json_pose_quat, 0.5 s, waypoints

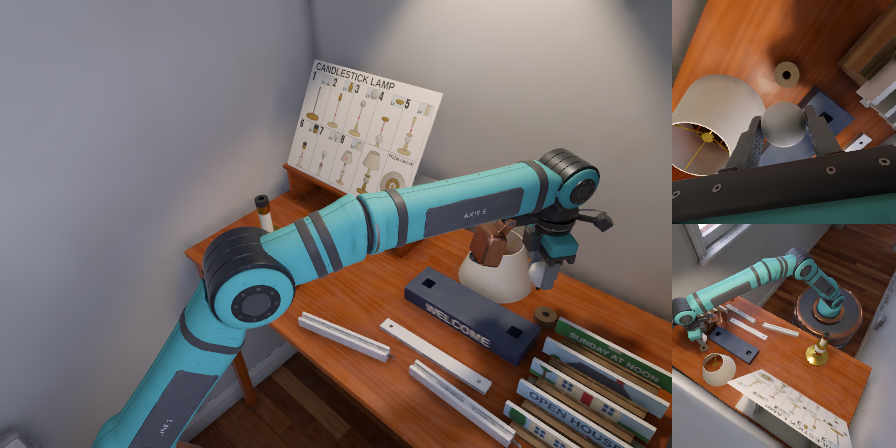R 846 -490 131, 0 -1 -100, -72 -69 0, 46. Base. Camera 99 -639 816, 58 53 -61, 62 -78 -8
{"arm": {"position": [0.846, -0.490, 0.131], "rotation": [0.003, 0.920, -0.392, 0.003], "gripper": 0.046}, "base": [0.000, 0.000, 0.000]}

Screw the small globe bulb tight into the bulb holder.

{"arm": {"position": [0.777, -0.325, 0.214], "rotation": [0.001, 0.922, -0.386, 0.001], "gripper": 0.036}}
